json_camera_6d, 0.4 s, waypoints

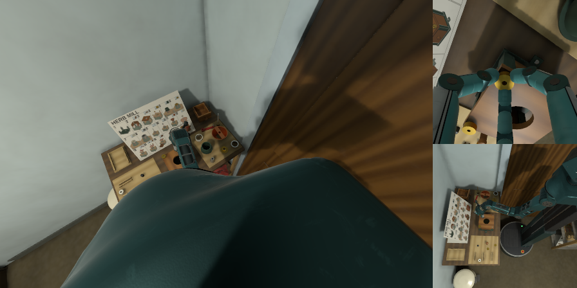R -210 9 884, -2 41 91, 59 74 -32, 18, tips 0 -17 151, 14 8 151, -15 9 151. Base. Camera 1702, 0 -45 -89
{"arm": {"position": [-0.210, 0.009, 0.884], "rotation": [0.810, -0.527, 0.257, 0.586, 0.745, -0.320], "gripper": 0.018, "thumb": [0.000, -0.017, 0.151], "index": [0.014, 0.008, 0.151], "middle": [-0.015, 0.009, 0.151]}, "base": [0.000, 0.000, 0.000]}

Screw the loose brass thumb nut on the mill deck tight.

{"arm": {"position": [-0.210, 0.007, 0.881], "rotation": [0.765, -0.582, 0.278, 0.644, 0.704, -0.299], "gripper": 0.022, "thumb": [0.000, -0.020, 0.152], "index": [0.016, 0.009, 0.151], "middle": [-0.017, 0.010, 0.151]}, "base": [0.000, 0.000, 0.000]}
